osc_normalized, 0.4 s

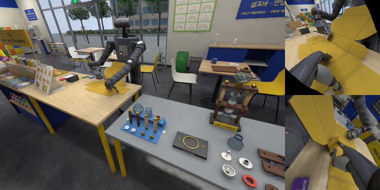R 391 -211 805, 1 4 -100, 18 98 4, 0, tips 38 83 86, 30 145 95, 5 40 64, -10 37 59, -22 37 55. L 518 128 800, -52 6 -85, 29 95 -11, 96, tips 16 11 122, 21 -106 124, 4 -106 126, -12 -107 122, -28 -103 103. Base. Camera 1359 948 1394, -75 -42 -51, -47 88 -4

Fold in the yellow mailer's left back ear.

[-0.101, 0.076, -0.087, -0.022, 0.004, -0.003, 1.00, 0.000, 0.000, 0.000, -0.067, 0.023, -0.031, 0.000, 0.000, 0.000, 0.000, 0.000, 0.000, 0.000, 0.000, 0.000, 0.000, 0.000, 0.000, 0.000, 0.000, 0.000, -1.00, 0.001, -0.001, 0.004, 0.000, 0.000, 0.000, 0.000, 0.000, 0.000, 0.000, 0.000, 0.000, 0.000, 0.000, 0.000, 0.000, 0.000, 0.000]
